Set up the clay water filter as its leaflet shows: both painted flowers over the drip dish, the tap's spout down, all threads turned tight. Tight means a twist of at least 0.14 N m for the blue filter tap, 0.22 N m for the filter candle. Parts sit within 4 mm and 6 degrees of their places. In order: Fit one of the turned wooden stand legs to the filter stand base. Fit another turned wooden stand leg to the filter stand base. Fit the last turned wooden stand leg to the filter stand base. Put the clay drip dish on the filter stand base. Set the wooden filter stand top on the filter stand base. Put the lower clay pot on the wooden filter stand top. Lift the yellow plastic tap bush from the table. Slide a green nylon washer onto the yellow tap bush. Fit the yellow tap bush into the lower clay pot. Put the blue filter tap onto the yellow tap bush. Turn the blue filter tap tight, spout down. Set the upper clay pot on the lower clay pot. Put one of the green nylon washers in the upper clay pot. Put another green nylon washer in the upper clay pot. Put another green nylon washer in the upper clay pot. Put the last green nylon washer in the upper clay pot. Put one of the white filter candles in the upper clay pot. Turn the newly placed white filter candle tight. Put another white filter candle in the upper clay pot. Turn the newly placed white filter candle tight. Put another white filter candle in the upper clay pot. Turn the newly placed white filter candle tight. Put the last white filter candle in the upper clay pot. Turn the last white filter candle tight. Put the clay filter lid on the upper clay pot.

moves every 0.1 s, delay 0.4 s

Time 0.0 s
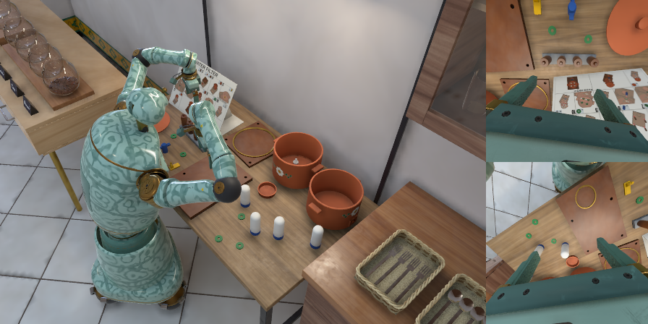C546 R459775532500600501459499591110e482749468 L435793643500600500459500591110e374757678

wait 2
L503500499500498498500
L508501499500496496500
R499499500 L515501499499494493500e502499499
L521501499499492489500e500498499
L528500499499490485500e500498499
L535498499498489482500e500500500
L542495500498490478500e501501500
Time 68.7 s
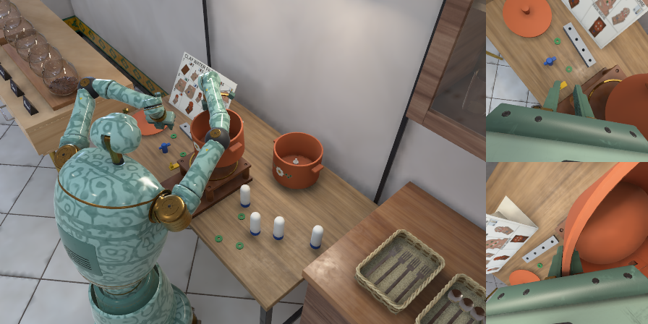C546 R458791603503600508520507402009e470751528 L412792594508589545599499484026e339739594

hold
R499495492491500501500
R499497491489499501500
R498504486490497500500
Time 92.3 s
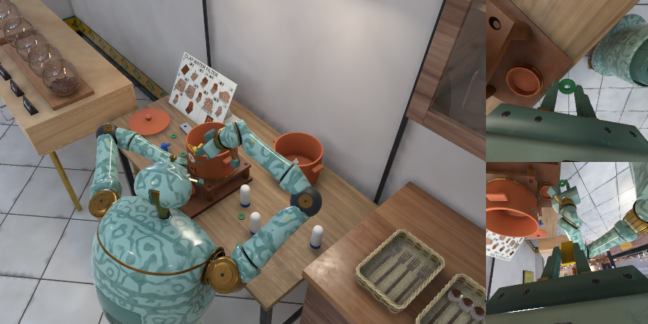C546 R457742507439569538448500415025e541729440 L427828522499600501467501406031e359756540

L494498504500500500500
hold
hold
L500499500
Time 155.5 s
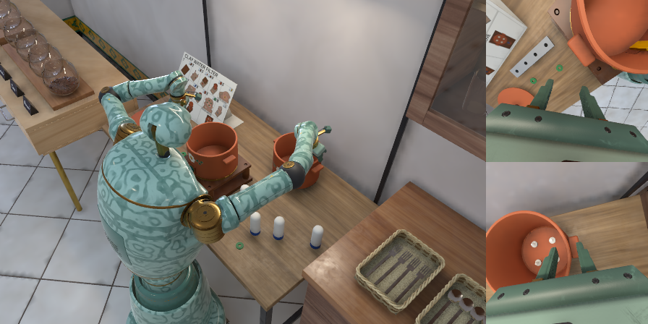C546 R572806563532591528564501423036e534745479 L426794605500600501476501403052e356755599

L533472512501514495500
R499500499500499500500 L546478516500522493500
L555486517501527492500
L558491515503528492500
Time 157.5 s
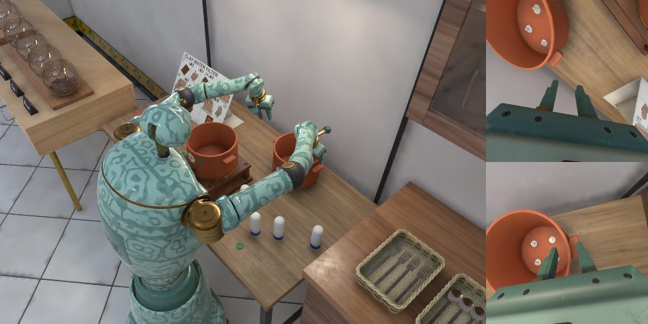C546 R572807563532591528565501424036e534745479 L525795609528595517415516550034e438752591

L507518496
L502507499502502500500
hold
hold
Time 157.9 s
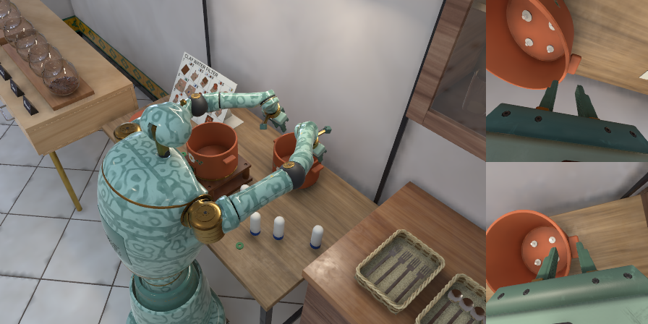C546 R572807563532591528565501424036e534745479 L538807603531591527433501575034e448754582

hold
hold
hold
R499499498
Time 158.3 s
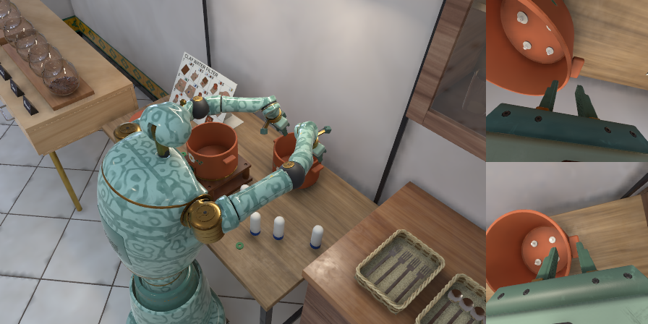C546 R572807563532591528565501424036e534745479 L538808603532591528435499576034e449755581

hold
R500499499
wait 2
R499511501 L500510499
R499521501 L499521498
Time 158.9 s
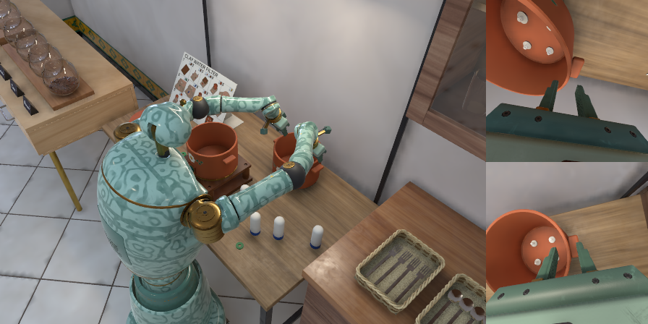C546 R572807562532591528564501424036e534744478 L538809603532591528435499576034e449755581

R500526501 L499527499
R500523500501501500500 L500523500
R499514499 L500514499
R499504499 L499504499
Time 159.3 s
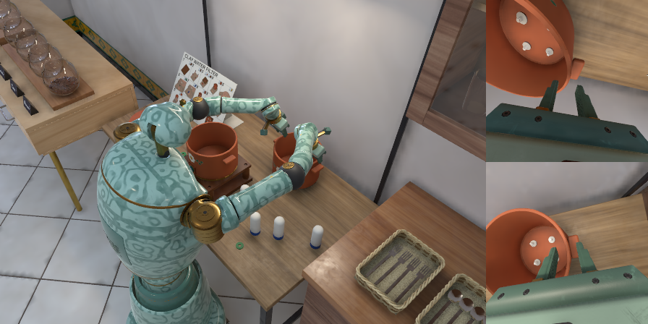C546 R572811563532591528565501424036e534747479 L538813603531591528435499576034e449757581

L499500500
hold
hold
R500500500500500500464 L499499500500500500466
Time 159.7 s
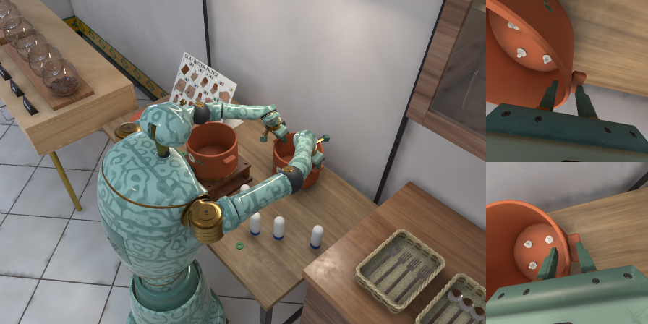C546 R572818563532590528564501423036e534751480 L538820603532591528435499576034e449761580

hold
hold
hold
hold
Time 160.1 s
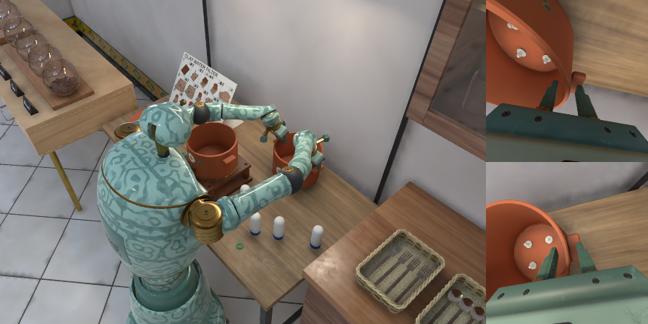C546 R572818563532590528564501423030e534751480 L538820603532591528435499576028e449761580

hold
R499491500 L500490500
R499482500 L500481500
R499472500 L500472500500502499500
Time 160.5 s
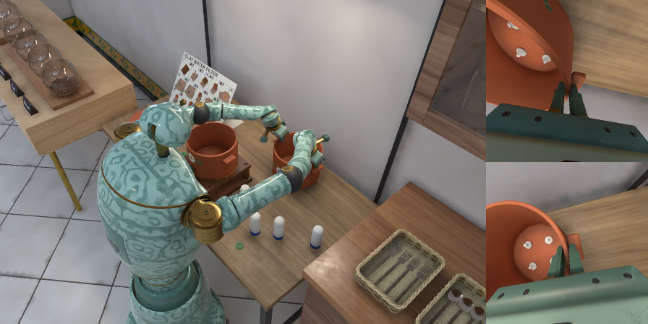C546 R572818563533591527563501422010e533751480 L538820603531591528434499575010e450761580

R499469499 L499469499
R497475498 L498475498
hold
R499493499
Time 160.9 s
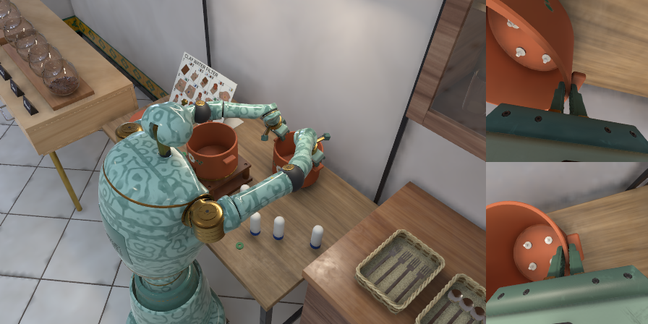C546 R573814563532591526562501422010e534748480 L539816603530591528433499575010e450758580

hold
R498493498 L498492498
R498486498e501494495 L498486498e497486501
R498477498e497488496 L498477498e498472496
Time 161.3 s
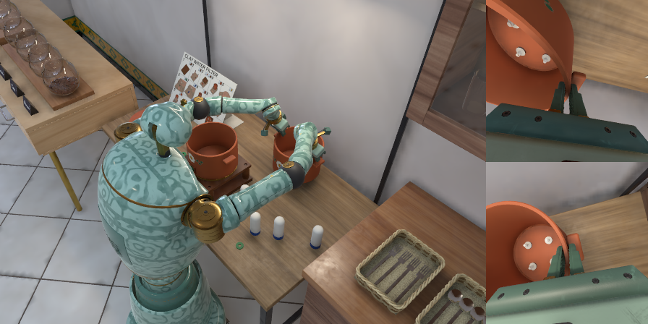C546 R572809563533591526562500422010e534746479 L538811603530591528433499574010e449756581

R498470499502497499500e493482497 L498470499e498464491
R497471499e492482498 L497470498e499466488
R498478499e492487500 L498477499e501473488
Re494496501 Le502486490
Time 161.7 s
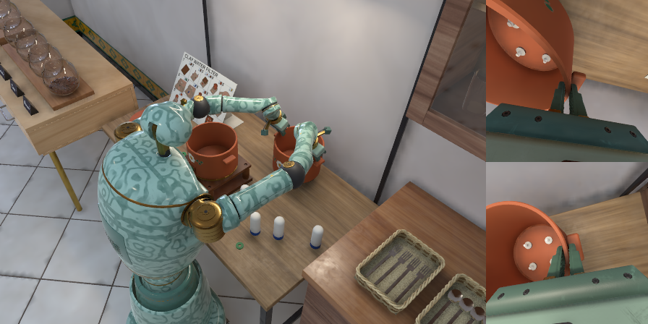C546 R573806563532591526562500422010e533743479 L539808603530591528433500574010e449750580

R499495499501498500500 L500495500e501495497
Le500499501
hold
hold
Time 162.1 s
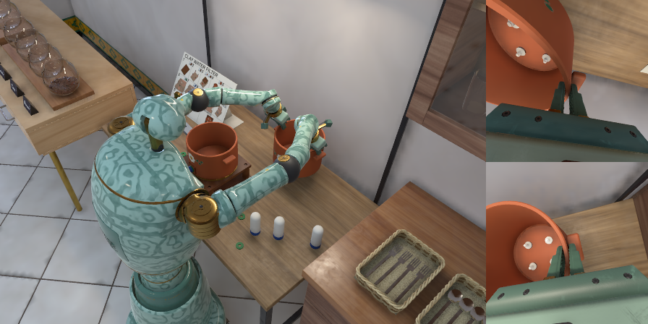C546 R572798563533591527563501422010e529738480 L538800603531591528433500574010e450740574

R498494499
L498494499500502499500 B499504499
B498514499
B497527500
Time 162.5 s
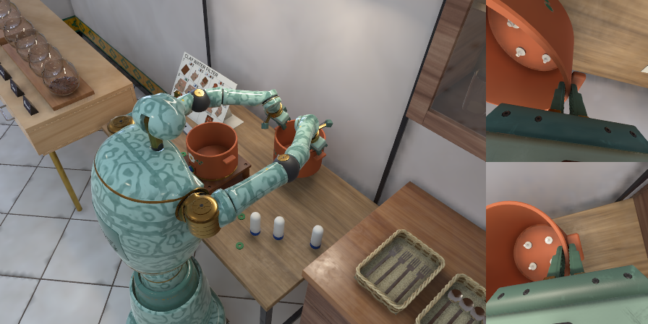C546 R573799563533591527562500422010e529738480 L539801603531591528433500575010e451740574

B495538501
B494547501
B493553501
R498494498 B493555501
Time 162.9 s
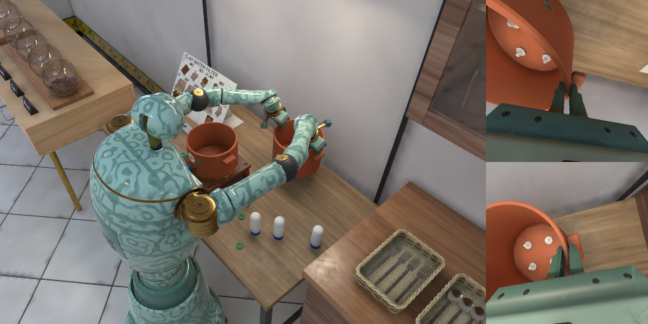C546 R569799566532591527563501422010e525738484 L535801606531591528433499574010e447740578

B493555500
L498494499 B493550501
B494543501
B496532500
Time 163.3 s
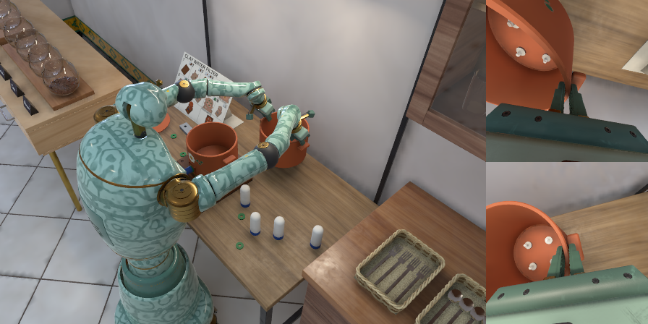C546 R552799582532591527563501422010e509738499 L518801622531591528433499574010e430740593

B498520500
hold
hold
hold
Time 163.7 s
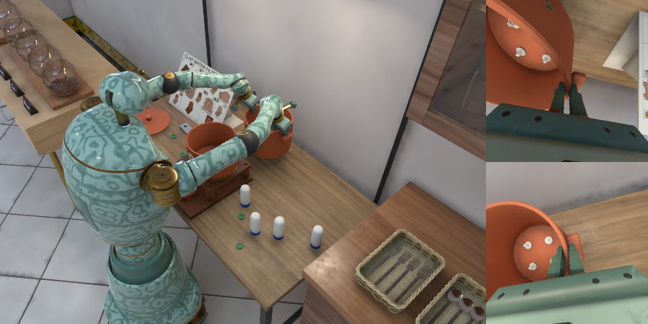C546 R538798595533591527563500422010e495738512 L504801635531591528433500574010e416740605

hold
hold
R500478499500499500500 L498479497500499500500
R502461498500497499500 L499462494500497499500
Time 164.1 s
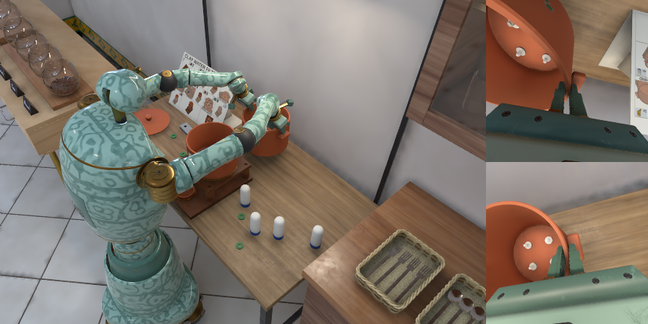C546 R537799595532591527563501422010e494738513 L503801636531591528433499574010e415740607

R501448495 L499451492
R497448492500498498500 L498451491500502497500
R496447490500499498500 L498451490500503497500
R495447489500499497500 L498452489500503497500
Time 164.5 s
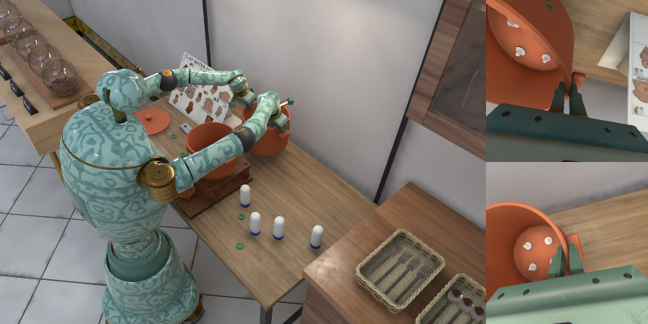C546 R538792596532591526563500422010e493735514 L503794636529591529430500572010e415736606

R493447487 L496452486499503497500
R490448486500498498500 L494452485499504497500
R487448485500498498500 L491452484500504497500
R485450484500498498500 L490454483500504497500
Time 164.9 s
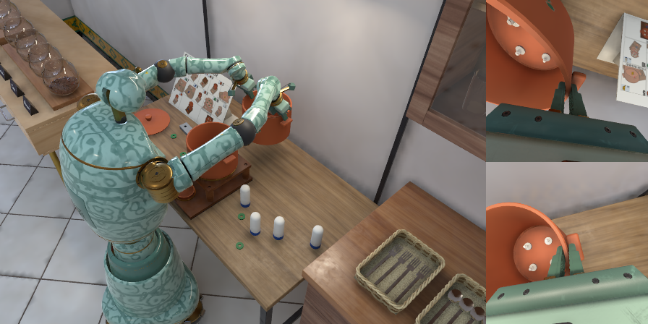C546 R538772592535590524562497422010e494723510 L503776632532591528430503572010e413726607

R482452483500499498500 L487456481500504497500
R480454482 L485457480
R476456481500498499500 L481458478500503498500
R473458480499498499500 L479461477499504498500
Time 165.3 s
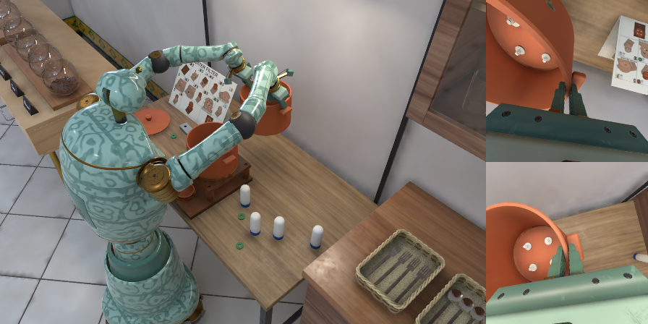C546 R534753586538590522561494421010e493711504 L500758627535590525431506573010e409715608

R469461480 L475464476
R466466481500498500500 L472467476
R463471480 L469470474501503500500
R460476480501498501500 L467475473
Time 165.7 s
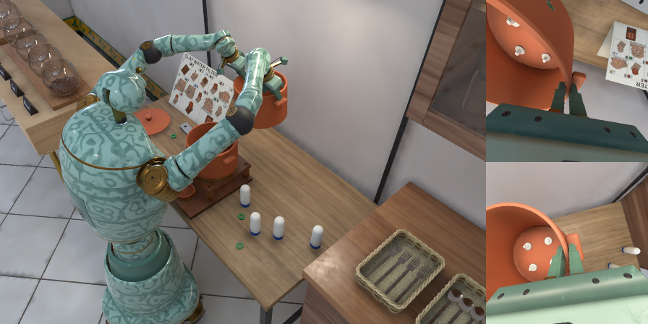C546 R526737578539590520560492420010e491699496 L494743619537590524433508574010e402705610

R457482480 L464480473501503500500
R455487482501497502500 L462485474501503501500e475491509
R454494484502497502500 L461491475501503501500e477494509
R454501485502496502500 L461497475501503501500e476494508
